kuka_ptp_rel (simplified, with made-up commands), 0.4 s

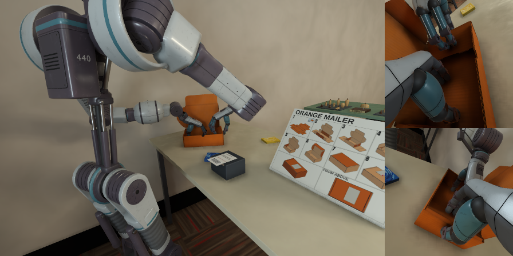R joints 56 22 -50 59 90 -90 -94, 689 -98 70, -4 9 -99, -45 89 10, 38, tips 22 31 152, 30 87 154, 6 91 154. L joints 40 33 -56 96 39 -53 11, 639 49 22, 2 1 -100, -77 64 -1, 76, tips 20 -9 153, 29 -106 154, 6 -104 154. Torso joints 571. Base. Camera -433 -581 481, 81 50 -29, 50 -86 -9

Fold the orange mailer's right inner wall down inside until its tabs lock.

R: PTP_REL {A1 -0.63, A2 -0.28, A3 -2.03, A4 0.94, A5 -4.42, A6 2.84, A7 0.88}
R: GRIP(32.5)
R: SET_thumb({thumb_x -0.5, thumb_y -1.9, thumb_z 0.0})
R: SET_index({index_x 0.0, index_y 1.1, index_z -0.2})
R: SET_middle({middle_x 0.0, middle_y -1.2, middle_z -0.2})
L: GRIP(72.4)
